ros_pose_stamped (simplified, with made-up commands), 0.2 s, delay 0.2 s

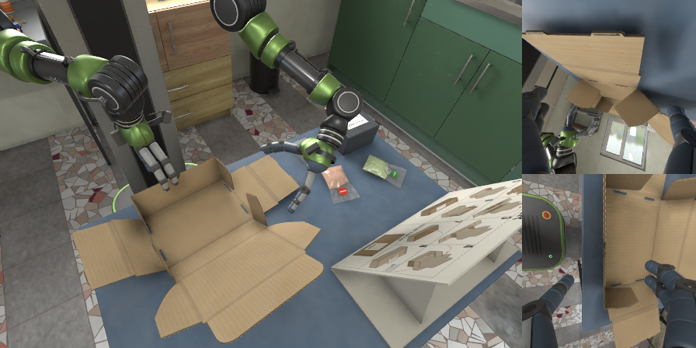R 353 -36 99, 35 10 -93, 92 16 37, 100, tips 0 -59 145, 12 58 146, -12 58 146. L 482 213 66, -26 -78 -57, 97 -19 -17, 126, tips 0 89 137, 12 -88 138, -12 -88 138. Base. Camera 852 -83 640, -53 36 -77, 53 85 3
right_pose: {position: {x: 0.3530, y: -0.0362, z: 0.0992}, orientation: {x: 0.628, y: 0.756, z: 0.154, w: 0.106}}
right_gripper: {position: 0.1001}
right_thumb: {thumb_x: 0.0000, thumb_y: -0.0590, thumb_z: 0.1454}
right_index: {index_x: 0.0115, index_y: 0.0580, index_z: 0.1465}
right_middle: {middle_x: -0.0115, middle_y: 0.0584, middle_z: 0.1464}
left_pose: {position: {x: 0.4822, y: 0.2132, z: 0.0660}, orientation: {x: 0.659, y: 0.593, z: -0.401, w: 0.229}}
left_gripper: {position: 0.1261}
left_thumb: {thumb_x: 0.0000, thumb_y: 0.0891, thumb_z: 0.1367}
left_index: {index_x: 0.0115, index_y: -0.0876, index_z: 0.1382}
left_middle: {middle_x: -0.0115, middle_y: -0.0879, middle_z: 0.1380}
base: {forward: 0.0000, left: 0.0000, turn_left: 0.000}

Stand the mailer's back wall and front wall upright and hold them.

right_pose: {position: {x: 0.3657, y: -0.0234, z: 0.1074}, orientation: {x: 0.232, y: 0.918, z: 0.311, w: 0.080}}
right_gripper: {position: 0.0998}
right_thumb: {thumb_x: 0.0000, thumb_y: -0.0588, thumb_z: 0.1461}
right_index: {index_x: 0.0115, index_y: 0.0576, index_z: 0.1472}
right_middle: {middle_x: -0.0115, middle_y: 0.0578, middle_z: 0.1461}
left_pose: {position: {x: 0.4821, y: 0.2128, z: 0.0662}, orientation: {x: 0.659, y: 0.593, z: -0.401, w: 0.229}}
left_thumb: {thumb_x: 0.0000, thumb_y: 0.0893, thumb_z: 0.1366}
left_index: {index_x: 0.0115, index_y: -0.0876, index_z: 0.1381}
left_middle: {middle_x: -0.0115, middle_y: -0.0880, middle_z: 0.1379}
